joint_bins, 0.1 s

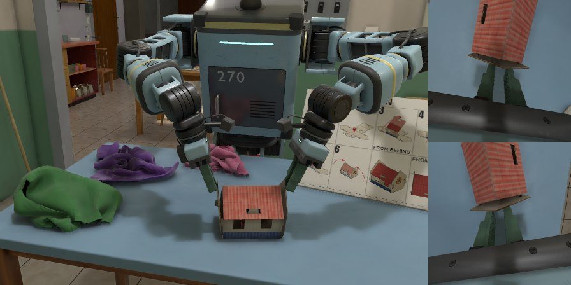R joints 103 10 -98 58 -72 70 -62, 580 -10 121, -9 33 -94, 97 26 0, 16. L joints 115 41 -114 94 -77 52 -28, 531 170 121, 8 -33 -94, -96 -26 1, 16. Torso joints 466. Base. Camera 1328 152 490, -92 -19 -33, -21 98 2

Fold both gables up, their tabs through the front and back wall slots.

128 127 128 128 128 128 129 37 128 127 128 127 128 128 129 37 128 128 128 128
